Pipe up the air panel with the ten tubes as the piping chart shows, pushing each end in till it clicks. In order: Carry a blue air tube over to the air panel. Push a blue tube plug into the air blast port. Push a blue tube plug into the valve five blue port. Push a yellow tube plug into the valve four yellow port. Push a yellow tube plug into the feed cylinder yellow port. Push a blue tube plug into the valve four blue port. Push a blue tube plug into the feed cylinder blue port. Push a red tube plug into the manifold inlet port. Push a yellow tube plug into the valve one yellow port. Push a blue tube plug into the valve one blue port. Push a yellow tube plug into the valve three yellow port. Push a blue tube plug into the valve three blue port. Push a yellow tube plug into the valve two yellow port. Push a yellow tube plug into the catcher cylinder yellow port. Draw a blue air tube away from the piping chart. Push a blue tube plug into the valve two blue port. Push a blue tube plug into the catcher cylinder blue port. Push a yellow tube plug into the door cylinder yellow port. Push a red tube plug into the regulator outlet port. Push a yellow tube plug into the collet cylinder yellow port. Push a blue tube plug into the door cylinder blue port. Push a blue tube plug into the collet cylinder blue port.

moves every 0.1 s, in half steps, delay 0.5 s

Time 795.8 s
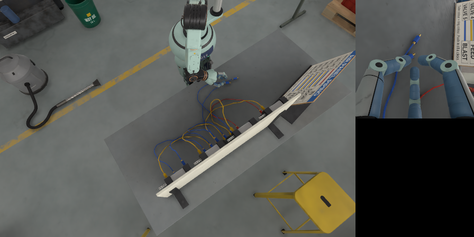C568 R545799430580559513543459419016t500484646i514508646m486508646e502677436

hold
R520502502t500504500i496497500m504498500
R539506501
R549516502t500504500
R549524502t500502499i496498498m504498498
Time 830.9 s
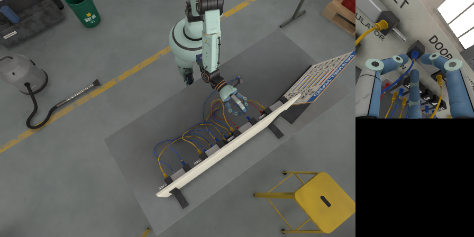C568 R557748357560512421425473439027t500478647i519511646m481511646e519666447

R497524569503462514500
R499526564502464512500
R501530563500464513500
R500532561500462513500
R502534559500462513500
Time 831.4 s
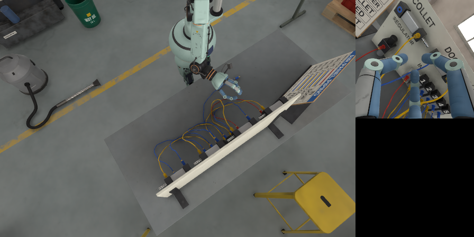C568 R554749380579521442449469419029t500478647i520511646m480512646e510659455

R503536556498464513500
R502536554496464514500
R502538554496464514500
R504542554496464514500
R506544553496464512500
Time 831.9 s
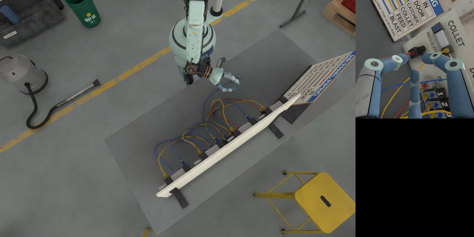C568 R554757398590532470482466408029t500478647i520511646m480512646e506659454

R506548553494464513500
R506552553494464513500
R507556550494464513500
R509564550491464512500
R510570547491466510500
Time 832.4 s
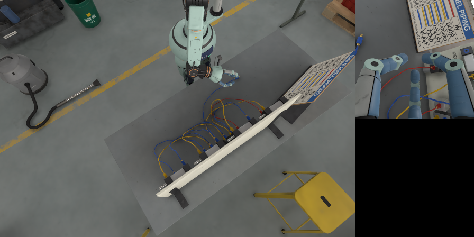C568 R555768413590543498516462409029t500478647i520511646m480512646e506662450

R510576541493470509500
R511576532493474509500
R512564521494482506500
R511546513497490503500
R506524506
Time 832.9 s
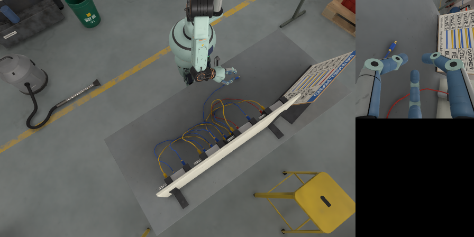C568 R557784428581553524549460423029t500478647i520511647m480512646e510669443

hold
hold
hold
R517504505
R533512510
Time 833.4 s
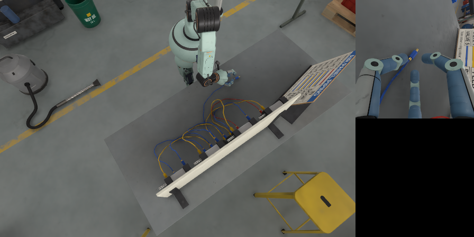C568 R560801435573558535564459435029t500478647i520511647m480512646e516680434

R541524513
R536532513
R524532508
R511528502t500506500i495497500m504497500
R502520499t500511501i490494500m508494501
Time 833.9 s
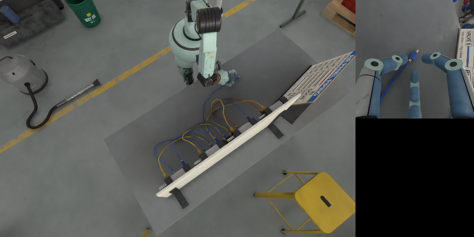C568 R562802436573559535564460435029t500478647i520511647m480512646e517681434

R502518499t500507502i490494500m507493501
R504514499t500495502i495497500m497497501
R504514499t500497501i498499499m499494499
Rt500500499i496498497m503491497
Rt500503500i492496495m507489496
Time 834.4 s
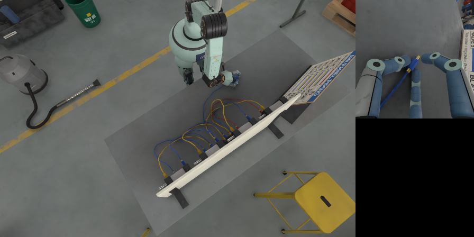C568 R569808438573558536564459435020t500486644i518510647m486513645e524687431

R503508497t500504499i491495494m508487494
R503506497
hold
Ri493496496
R504506499
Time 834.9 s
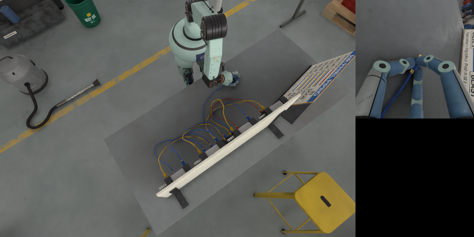C568 R569809438573558535564459435008t500492643i510505646m490514646e524688431

hold
R502504499
hold
R502500499t500505498i494497497m508489495
R502496499
R502488499
R497480499t500504498i498499499m504492497
R495468498
R495456498m504493497
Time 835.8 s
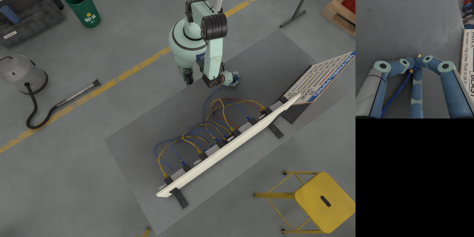C568 R569809438573558535564459435006t500492644i508504644m490513646e524687431

R495452498
R495458498
R496474499
hold
hold
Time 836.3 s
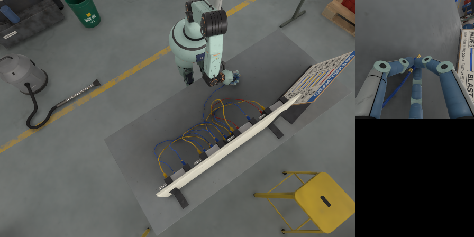C568 R569805438573559535564460434006t500490645i506503644m490512646e523683433

hold
R508484493503508501500
R518466485505516502500
R525456481506522504500
R528450477508528504500
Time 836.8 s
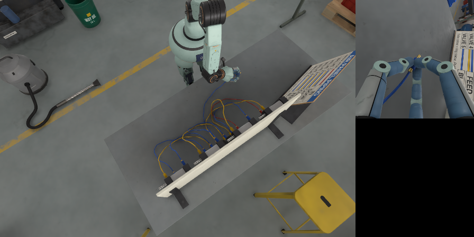C568 R568796437573559535564459435006t500490645i506503644m490512646e521676438

R527444475509530501500
R527444474509528501500t500506497m504494498
R525446470510528503500
R525444468511530502500
R522446467511528500500t500504498i500501500m502495498
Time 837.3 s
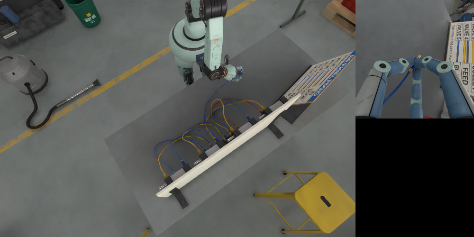C568 R572788434576559527555463425006t500490645i506503644m490512646e522671443

R521446463513528500500t500502499i501501500
R518450462512528498500
R516454462510528499500
R515456463510530499500
R515460465509530497500
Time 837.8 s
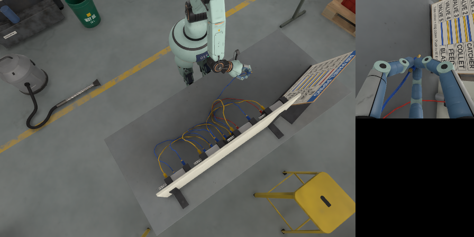C568 R579773425580559511533472410006t500490645i506503644m489512647e522660455

R513466466507530495500
R511468466505530496500
R510472469505530496500m502495498
R511476471505530496500i499499500m502496499
R512478473502530495500t500498502i502501503m500498502
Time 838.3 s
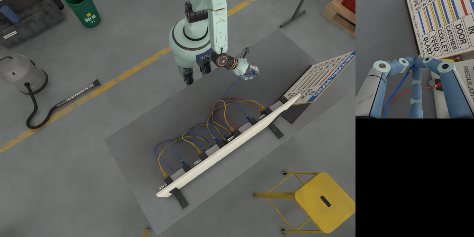C568 R584760415582557496507482402007t500489645i507504644m489512647e522654465

R512480473502530495500t500499501i501501501m499500501
R512482473502532495500t500499502i501501502m500500502
R512482473501530496500t500502499i498499499m503499499
R507490483499518498500t500499500i501500500m501500500
R502498493t500499500i501500501
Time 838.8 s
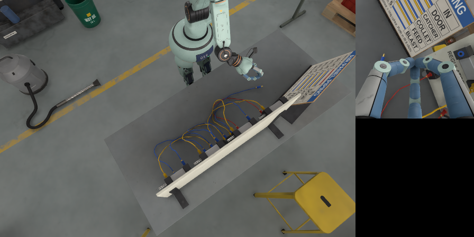C568 R587752406580554476479488403002t500491645i507504644m492505644e522650472

R499500498500502500500m499500501
R500500500
hold
R500500500t500494500i505503500m494504500
hold
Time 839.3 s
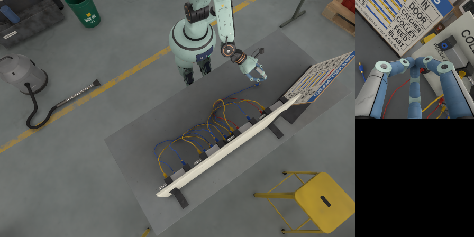C568 R589748400575552460458491410003t500490646i508505645m492505646e523648476

Rm495503500
hold
R499502504500498500500t500493500i506504500m494503500
R498508513499492503500i506503500
R497516522497486503500
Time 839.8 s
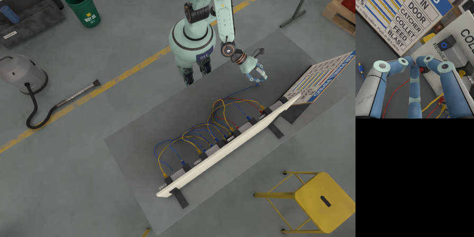C568 R589748399575552459457491410010t500487646i511507647m489506647e523648476

R497532527495478504500
R495548529493472505500
R495554529491470505500
R497554527491468505500
R496550525491466505500
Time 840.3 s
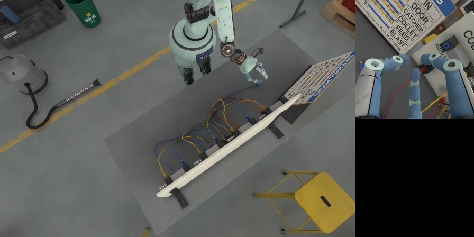C568 R589749401576553462461489408027t500478646i518511647m482510646e523648476

R497550522491466505500
R497550522491466505500
R498550520491466503500
R498550520489466504500
R498552518488466502500
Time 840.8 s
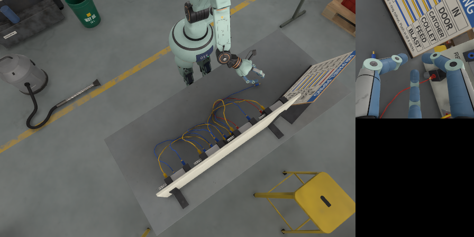C568 R588762409581554479487481403029t500477646i520511647m481511647e524653467

R500552517490466501500
R502554516490466501500
R502556516489468500500
R503560516489468500500
R507562514489470500500
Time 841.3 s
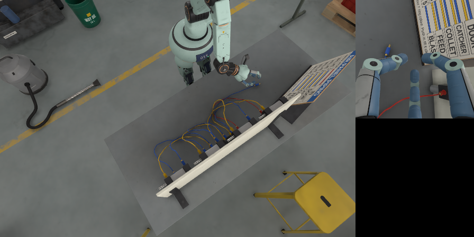C568 R588776415582557499519471406029t500477646i520511647m481511647e527662454

R510560511491474499500
R512550509496484499500
R510536505498492501500
R505518502
R503506501
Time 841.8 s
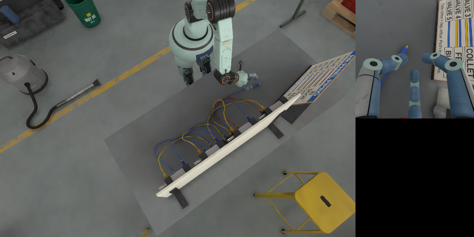C568 R588791420579558519547462420029t500477646i520511647m481511647e530674442

hold
hold
R516504503
R534510505500502500500
R542522506
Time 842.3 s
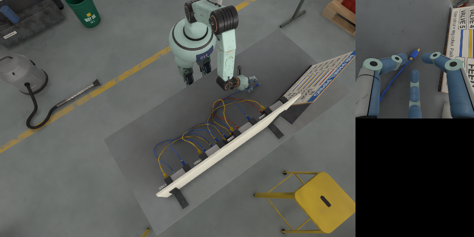C568 R591801422577559526555460427029t500477646i520511647m481511647e534684436

R541530507500502500500
R527532503
R511528502t500505500i494497500m505497500
R503520501t500510501i489494500m509494500
R502518499t500508502m507493501
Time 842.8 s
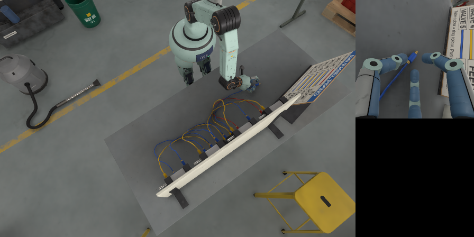C568 R595803423577559525555460426029t500477646i520511647m481511647e537685436

R504516499t500496502i497498498m499497500
Rt500496500i497498496m501493497
Rt500498499i494497495m505490494
Rt500499500i494497496
R501508497t500501500i494497497m506490495
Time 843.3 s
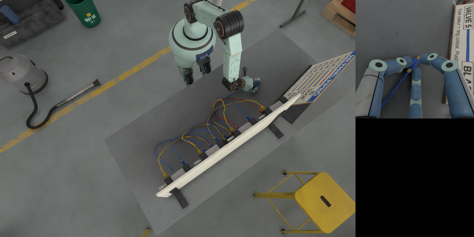C568 R600808424577558525554460426012t500489644i514508647m489511646e542690435

Rm506490496
R501506497
hold
R501506497
hold
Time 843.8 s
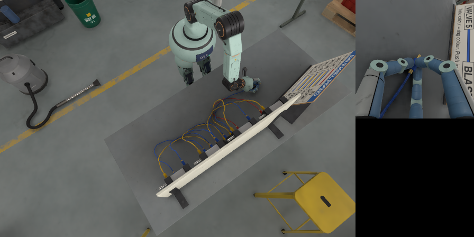C568 R600809424577558525554460426007t500490642i509505644m491512645e542691435

R501504497
hold
R502500499i496498499
R502496499
R500490500
R497480499i501500500m504494497
R496466499t500503499i503501501m502496498
R496456499
R495454498i499500499
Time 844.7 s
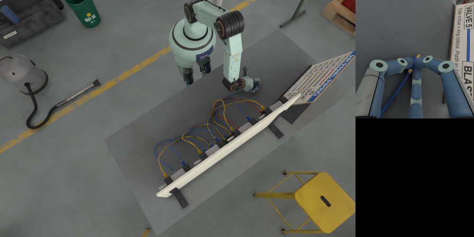C568 R600808424577559525554460426006t500488643i507504643m491510645e542690435

R495456498t500502500i500501501m500497500
R496474499
hold
Rt500503499i499500500m502496499
hold
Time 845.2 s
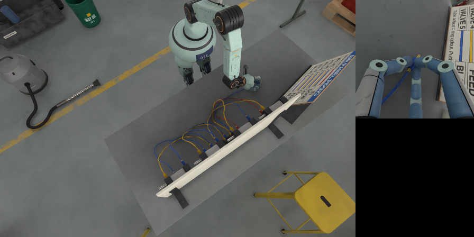C568 R600802423577559524554460426008t500486645i508504644m491509645e540685438

R500500500
R497498499500502500500
R484484497503508501500
R468470494508514504500
R461462491511518502500
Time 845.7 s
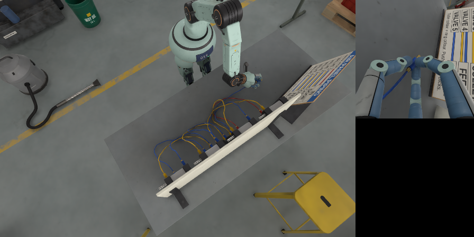C568 R599796423577559524554460426009t500486645i508504645m489509646e538680441

R460460489511520502500
R464462487511520502500
R468462486511520502500
R473462484511520500500
R478464485511520500500
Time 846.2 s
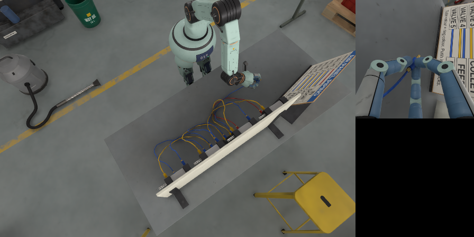C568 R596792422578559522550462422008t500486645i507504644m490509646e535676442

R481464483511522500500
R485466482509522501500
R489466481508520499500
R491466480508520499500
R491468480508522499500
